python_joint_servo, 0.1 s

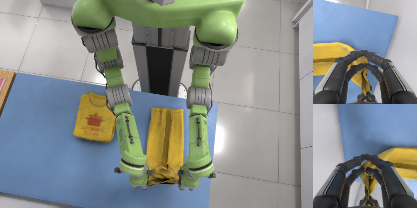R joints -25 3 67 51 52 -138 -108, 554 18 967, 22 10 -97, -97 -7 -23, 0, tips 18 -4 147, 18 5 148, -18 9 147, -18 -7 147. L joints 2 -17 82 59 60 -142 -121, 532 195 966, 23 -6 -97, 97 7 23, 0, tips 19 2 147, 18 -8 148, -18 -8 145, -18 7 147. Torso joints 686. Base. Camera 536 83 2000, -30 -5 -95, -15 99 -1
right.servo_j([-0.429, 0.061, 1.169, 0.892, 0.910, -2.403, -1.886])
right.gripper.move(0.000)
right.move_thumb(0.018, -0.004, 0.147)
right.move_index(0.018, 0.005, 0.148)
right.move_middle(-0.018, 0.009, 0.147)
right.move_ring(-0.018, -0.007, 0.147)
left.servo_j([0.034, -0.298, 1.427, 1.026, 1.049, -2.484, -2.109])
left.gripper.move(0.000)
left.move_thumb(0.019, 0.002, 0.147)
left.move_index(0.018, -0.008, 0.148)
left.move_middle(-0.018, -0.008, 0.145)
left.move_ring(-0.018, 0.007, 0.147)
torso.move(0.686)
base.move(0.000, 0.000, 0.000)

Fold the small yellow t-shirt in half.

right.servo_j([-0.428, 0.067, 1.167, 0.885, 0.913, -2.405, -1.886])
right.move_thumb(0.018, 0.021, 0.132)
right.move_index(0.018, -0.032, 0.122)
right.move_middle(-0.018, -0.025, 0.125)
right.move_ring(-0.018, 0.027, 0.124)
left.servo_j([0.033, -0.291, 1.427, 1.018, 1.050, -2.486, -2.107])
left.move_thumb(0.019, -0.023, 0.131)
left.move_index(0.018, 0.028, 0.124)
left.move_middle(-0.018, 0.023, 0.127)
left.move_ring(-0.018, -0.028, 0.124)
